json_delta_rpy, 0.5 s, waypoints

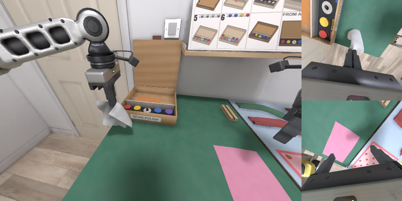R 330 -340 167, 0 0 -100, 61 -79 0, 110. L 411 150 172, 0 0 -100, -100 1 0, 2. Base. Head 3 33. Camera 129 5 366, 84 4 -55, 5 -100 0

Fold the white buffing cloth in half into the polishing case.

{"right": {"position": {"x": 0.0, "y": -0.1, "z": -0.1}}, "left": {"position": {"x": 9.1, "y": -103.6, "z": -7.8}, "rotation": {"roll": -0.2, "pitch": 0.1, "yaw": -0.9}}, "base": {"forward": -0.2, "left": 0.0, "turn_left": 0.0}, "head": {"pan": 0.1, "tilt": 0.0}}
